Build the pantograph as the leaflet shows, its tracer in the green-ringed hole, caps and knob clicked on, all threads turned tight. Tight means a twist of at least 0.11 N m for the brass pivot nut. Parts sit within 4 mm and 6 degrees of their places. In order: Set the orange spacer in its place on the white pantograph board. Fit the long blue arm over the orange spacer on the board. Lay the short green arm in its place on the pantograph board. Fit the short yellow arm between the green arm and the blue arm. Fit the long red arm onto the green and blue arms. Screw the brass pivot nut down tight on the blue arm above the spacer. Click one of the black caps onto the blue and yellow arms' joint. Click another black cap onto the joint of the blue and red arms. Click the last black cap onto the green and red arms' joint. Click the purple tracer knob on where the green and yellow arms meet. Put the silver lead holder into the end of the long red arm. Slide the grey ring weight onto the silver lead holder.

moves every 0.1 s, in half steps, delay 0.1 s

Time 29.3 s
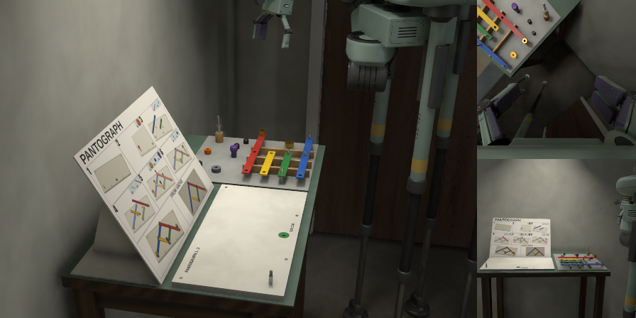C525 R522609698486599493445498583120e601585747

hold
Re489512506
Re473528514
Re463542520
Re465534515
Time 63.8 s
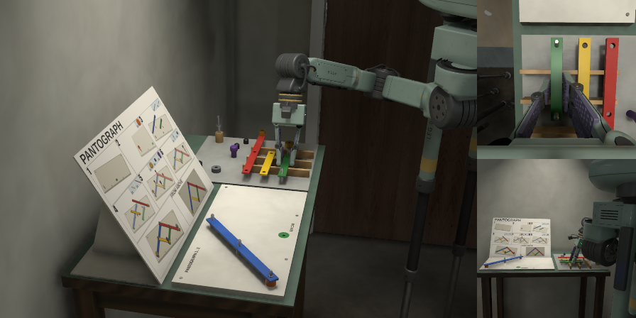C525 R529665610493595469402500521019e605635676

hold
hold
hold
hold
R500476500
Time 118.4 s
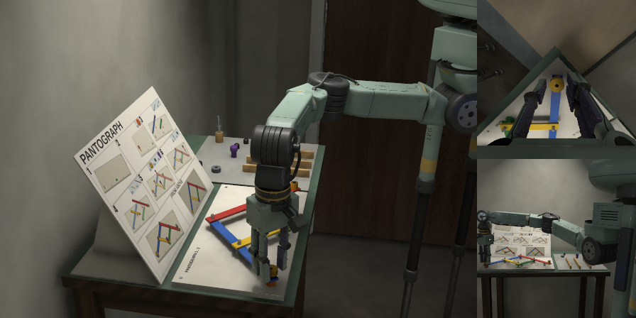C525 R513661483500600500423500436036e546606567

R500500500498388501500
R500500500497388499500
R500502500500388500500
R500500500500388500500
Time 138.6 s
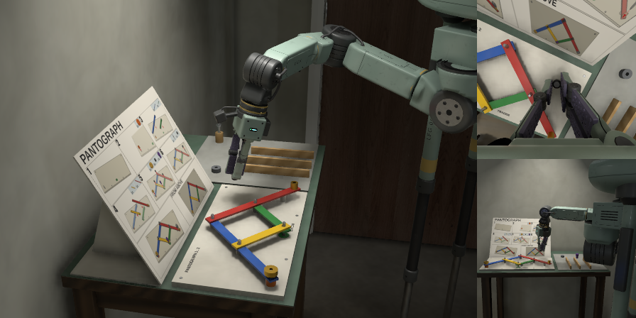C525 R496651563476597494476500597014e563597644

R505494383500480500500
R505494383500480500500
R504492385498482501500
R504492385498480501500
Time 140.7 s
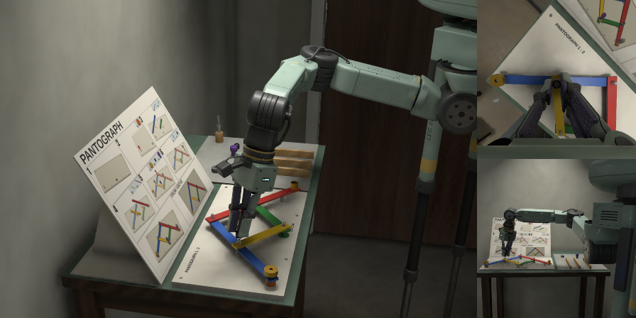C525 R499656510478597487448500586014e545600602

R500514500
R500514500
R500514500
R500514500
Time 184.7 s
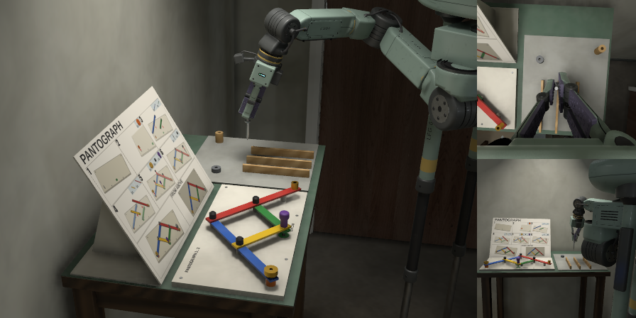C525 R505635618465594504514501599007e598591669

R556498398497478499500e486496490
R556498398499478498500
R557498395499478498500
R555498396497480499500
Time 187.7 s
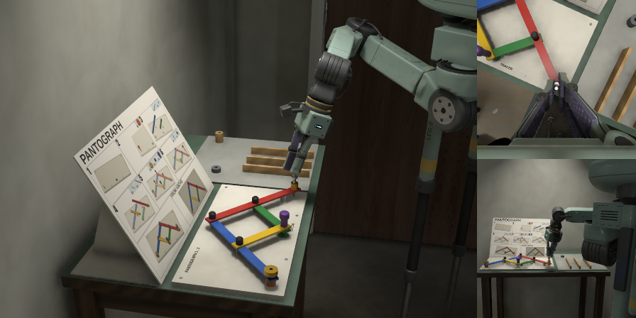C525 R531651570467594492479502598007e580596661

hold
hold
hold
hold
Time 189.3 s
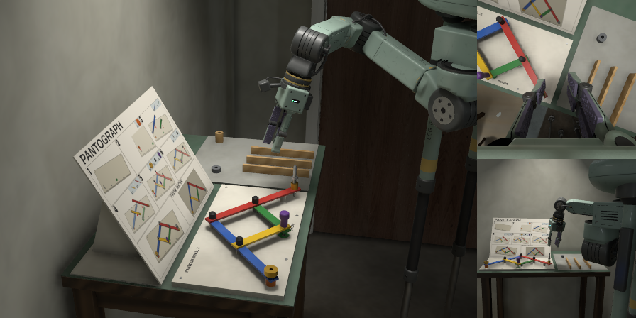C525 R517640582470595495489501599040e582592661

R415538570501518497500
R416538568501518497500
R413540571500516496500
R416542568500516496500
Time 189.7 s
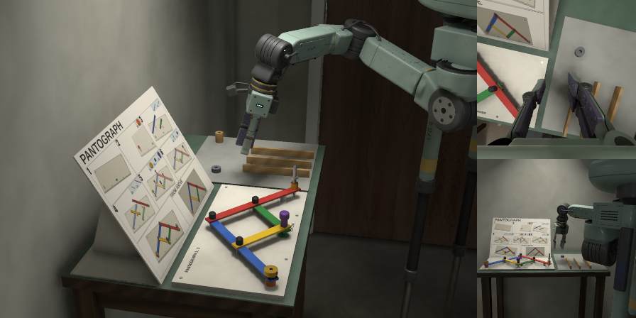C525 R500648596473596499501501600040e580597661

R423544563501516497500
R431548556502514499500
R455550534502508499500
R477548517502504499500
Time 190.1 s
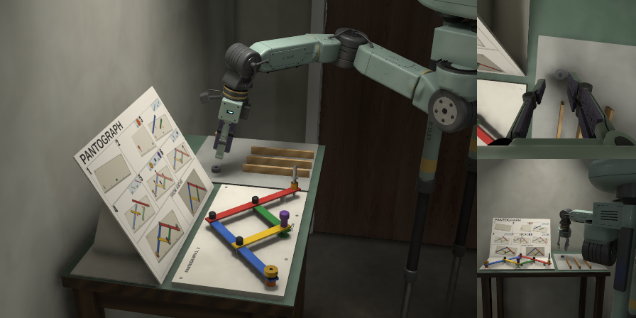C525 R484658609477597502511500599040e573604658

R493530505
hold
hold
hold
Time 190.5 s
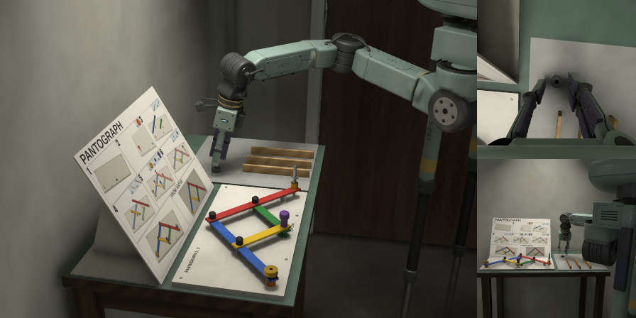C525 R483662610477597503512500599040e573605658

R500514500
R500526500
R500530500
R500522500
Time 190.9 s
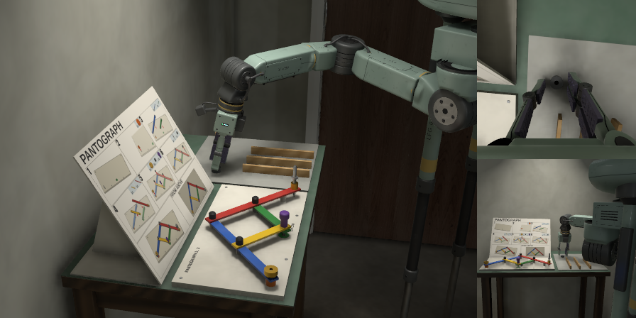C525 R483665610477597503512500599040e573607658

R500514500
hold
hold
hold
R500500500500500500460
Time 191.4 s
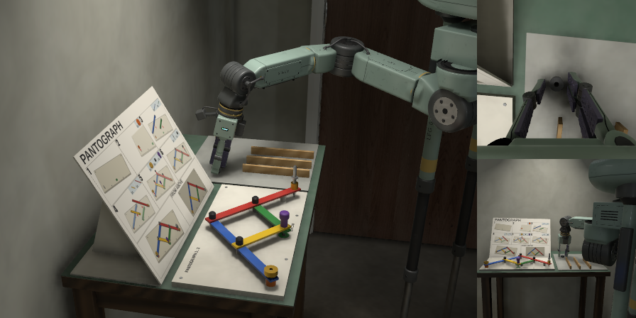C525 R483668610477597503512500599040e572608658

hold
hold
hold
hold
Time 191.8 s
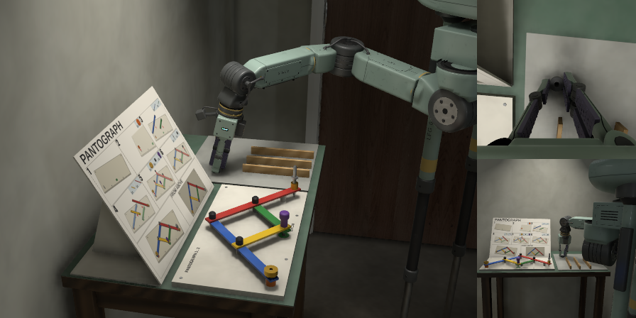C525 R483668610477597503512500599024e572608658

hold
hold
hold
hold
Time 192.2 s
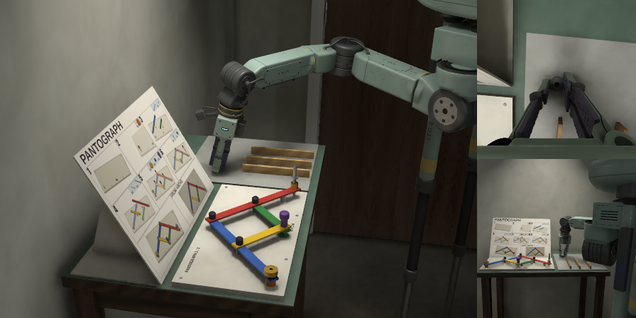C525 R483668610477597503512500599023e572608658

hold
R502474499
R508448493
R529432476501494502500
R554434456500490500500
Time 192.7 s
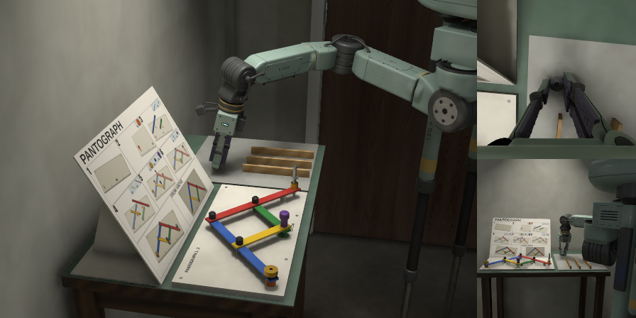C525 R483663609476597503512500599023e573606658

R571444444500486500500
R579452438499486498500e521478509
R584458434499484498500
R584458434499484498500
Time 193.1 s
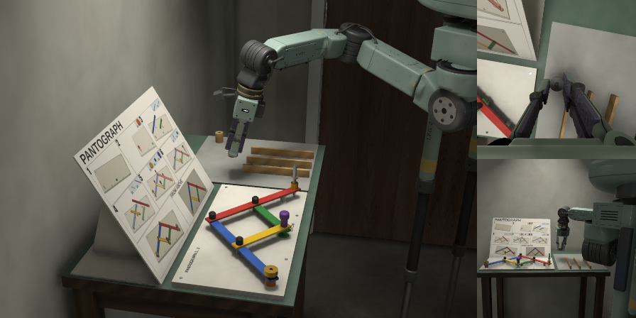C525 R497651599475597501503500600023e578599660

R585458432499484498500
R584458432499484498500
R584458432499484498500
R584462432499484498500
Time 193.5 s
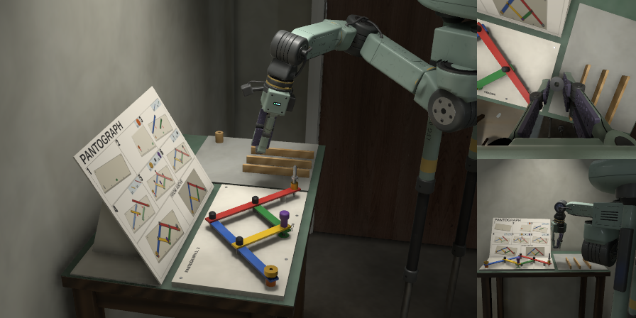C525 R514642585475597498492500600023e580593660

R576484440499486498500
R566508448499486498500
R542530465
R518540485
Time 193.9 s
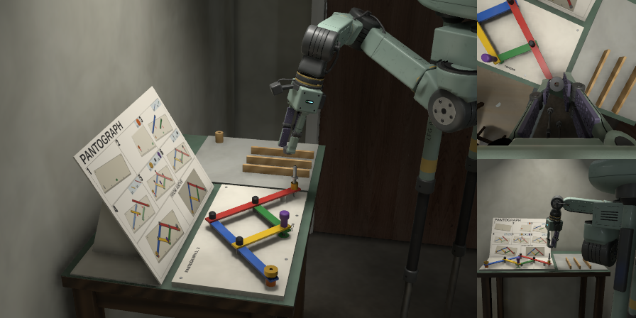C525 R530638573476597496482500598023e580589658

R505530496
hold
hold
hold
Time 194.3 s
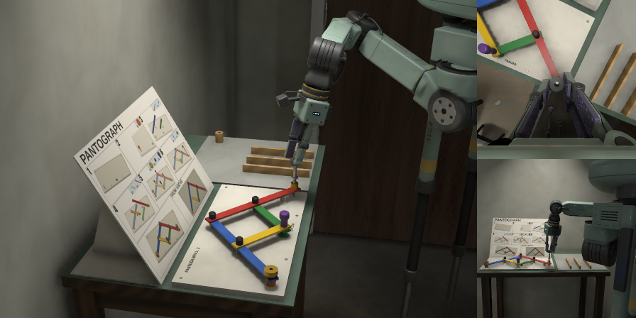C525 R532644571476597495480500598023e579591658

R498502501
R498506501500498500500
R498508501
R500512500
R500516500
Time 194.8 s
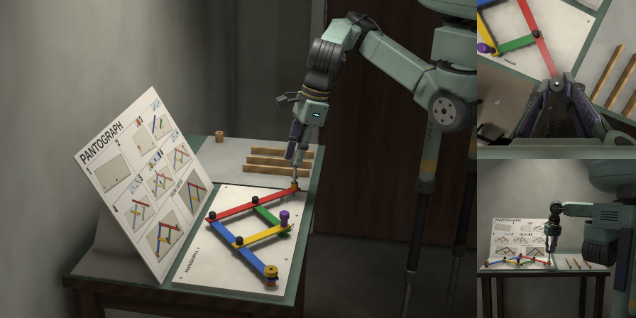C525 R532645571477597495480500598023e579591658

R502520499
R500520500
R500520500
R500518500
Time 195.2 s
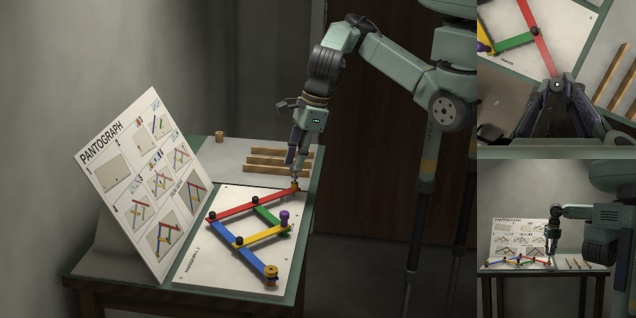C525 R532649571477597495480500598023e578593658

R500514500
R500510500
R502506499
hold
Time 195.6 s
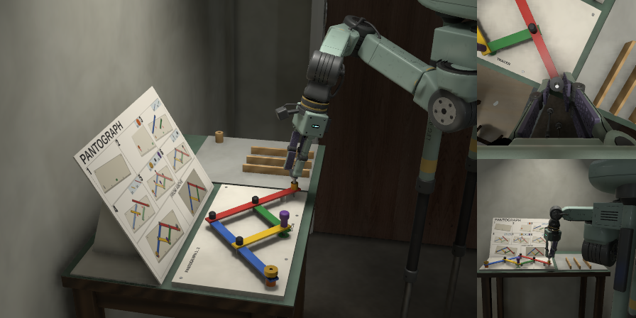C525 R532652571477597495480500598023e578594658

R500500500
hold
hold
R500500500500500500513
hold
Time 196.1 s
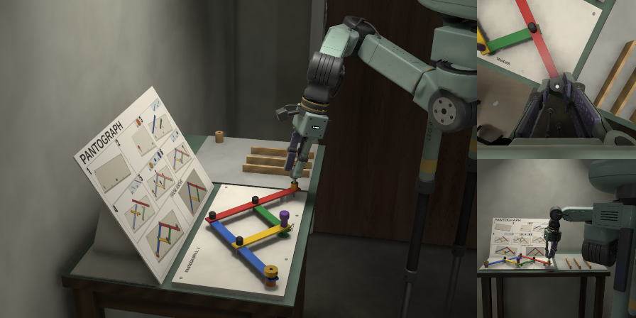C525 R532652571477597495480500598023e578594658

hold
hold
hold
hold
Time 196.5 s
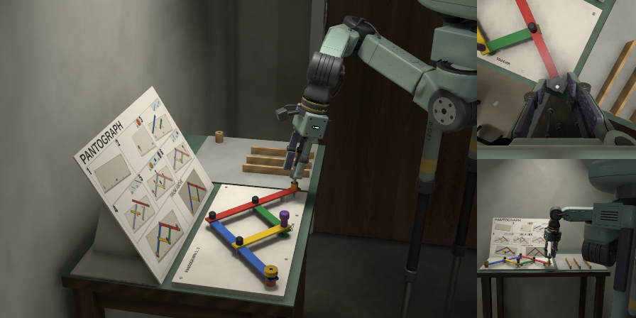C525 R532652571477597495480500598036e578594658

hold
R500474500500500500524
R503444501
R516416503
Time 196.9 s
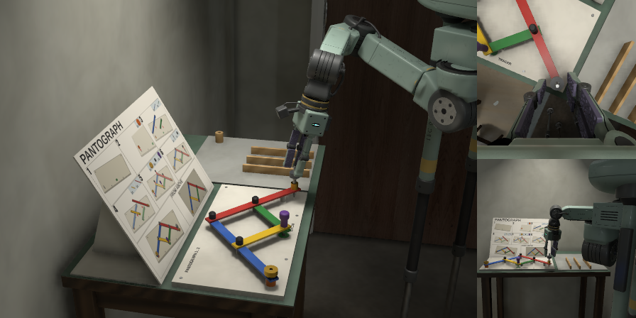C525 R532649571477597495480500598040e578594658

R534406506
R558412512
R574428515e541478519
R568450515e534488517
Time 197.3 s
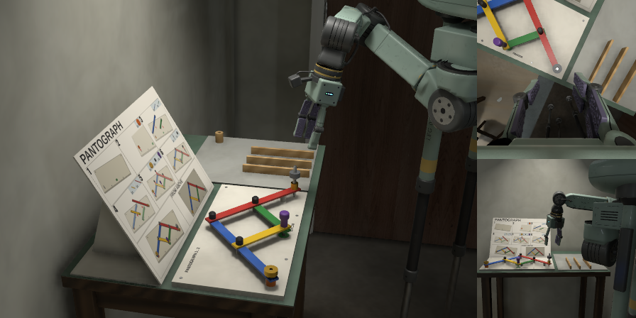C525 R541631572476597495480500598060e584586659

R547468510
R524484506
hold
R502500499
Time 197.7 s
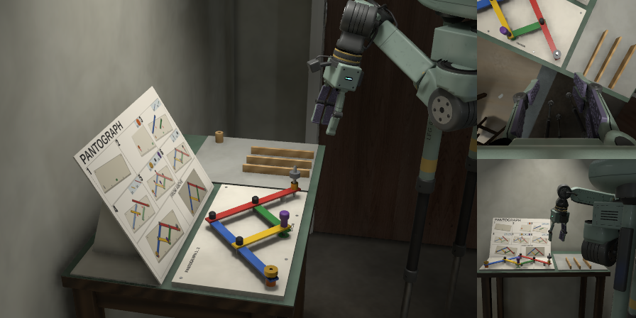C525 R549625574476597495480500598060e589584662

hold
hold
hold
hold
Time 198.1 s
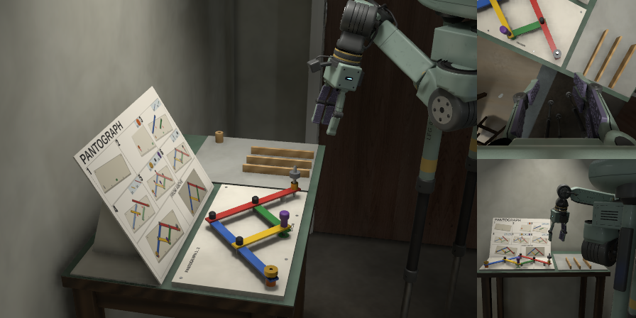C525 R549625574476597495480500598060e589584662

hold
hold
hold
hold
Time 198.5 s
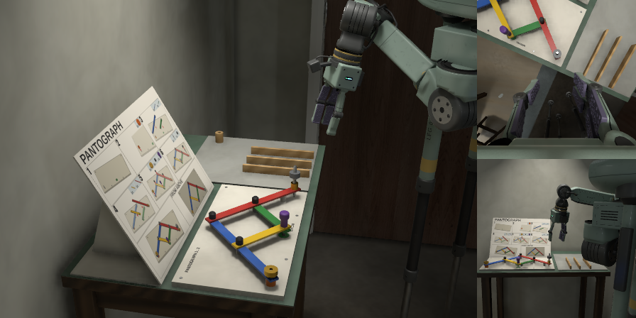C525 R549625574477597495480500598060e589584662

done
